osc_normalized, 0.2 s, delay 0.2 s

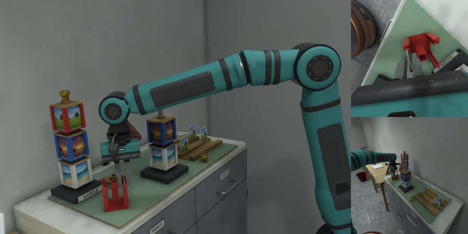R 712 154 85, 0 0 -100, 90 44 0, 13. Camera 311 1012 520, 25 -93 -26, -97 -24 -6

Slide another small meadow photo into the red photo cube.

[-0.132, -0.101, 0.189, -0.001, -0.001, 0.264, 0.63]
